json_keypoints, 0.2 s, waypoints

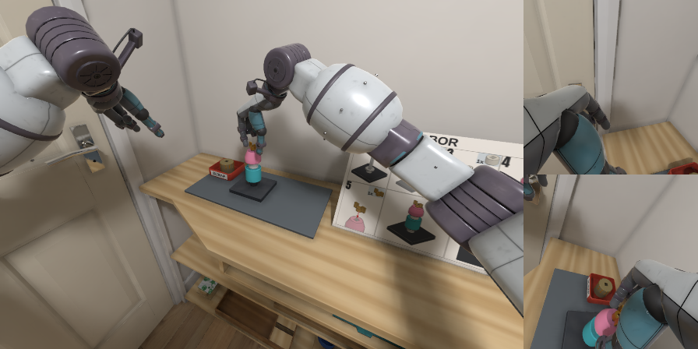R 850 138 193, 1 1 -100, 69 72 1, 32, tips 22 21 153, 22 94 155, 9 54 93. L 741 406 265, 53 -17 -83, -30 -95 1, 46, tips 21 -12 153, 22 -104 155, 9 -54 93. Base. Head 9 30. Camera 266 14 433, 85 14 -50, 16 -99 0
{"right": {"points": [848.8, 137.4, 312.6, 831.5, 119.1, 192.4, 867.7, 157.0, 192.8], "thumb": [21.7, 21.5, 153.2], "index": [21.7, 94.1, 154.7], "middle": [8.7, 54.4, 92.6]}, "left": {"points": [676.5, 427.1, 364.2, 730.7, 374.4, 265.3, 750.6, 437.9, 264.7], "thumb": [21.2, -11.9, 153.0], "index": [21.7, -103.5, 154.5], "middle": [8.6, -54.0, 93.0]}, "base": [0.0, 0.0, 0.000], "head": [0.159, 0.529]}

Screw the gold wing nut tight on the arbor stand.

{"right": {"points": [866.4, 128.0, 312.6, 848.1, 109.7, 192.6, 884.1, 147.4, 192.7], "thumb": [21.9, 21.6, 153.2], "middle": [8.7, 54.5, 92.8]}, "left": {"points": [677.3, 427.3, 363.7, 731.4, 374.7, 264.7, 751.3, 438.2, 264.2], "thumb": [21.2, -12.5, 153.1], "index": [21.7, -103.7, 154.6], "middle": [8.6, -54.0, 93.2]}}
